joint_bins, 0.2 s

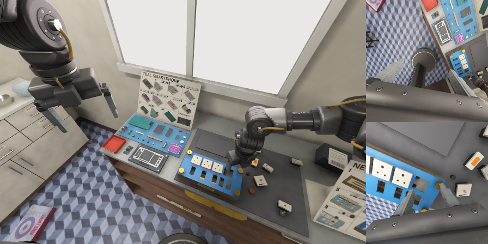R joints 84 31 -109 108 -70 -12 -31, 457 -215 910, 0 0 -100, 31 -95 0, 61. L joints 145 39 -115 131 -71 39 -152, 381 259 1267, 0 0 -100, 48 -88 0, 110. Torso joints 839. Base. Camera 131 5 1535, 69 4 -72, 6 -100 0

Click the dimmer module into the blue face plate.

124 146 134 133 124 125 193 141 128 128 128 128 128 128 128 255 128 128 128 128
